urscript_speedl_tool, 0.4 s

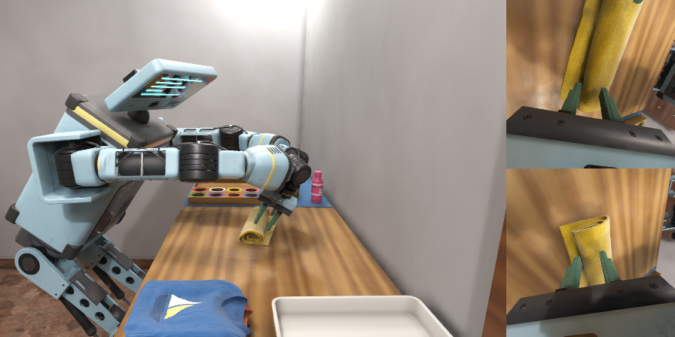R 40 404 1011, -43 89 17, -89 -45 9, 34. L 60 407 1157, -46 89 -8, -89 -45 7, 34. Base. Camera 455, 0 22 98, 100 -2 0

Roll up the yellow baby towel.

speedl(in_tool([-0.005, 0.028, -0.047, 0.34, 0.00, -0.04]), a=5) # right
rq_move(168) # right
speedl(in_tool([0.006, 0.027, -0.048, 0.36, 0.01, 0.05]), a=5) # left
rq_move(166) # left
set_base([0.000, 0.000, 0.000])
